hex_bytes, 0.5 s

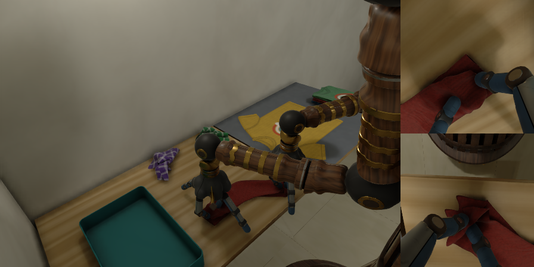R 263 757 719, 0 100 0, -100 0 5, 0, tips 0 -10 180, 133 0 168, -1 10 179, -133 0 167. L -13 755 616, 0 100 0, -68 0 -73, 38, tips 0 29 179, 146 0 158, 0 -28 179, -146 0 158. Base. Camera 778, -4 57 82, 100 8 0

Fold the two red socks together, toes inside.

80082772B800800800FFF80080080075980085980080080089B8008598017FF704800800800CE3800800800800800800800800800800800800800800800
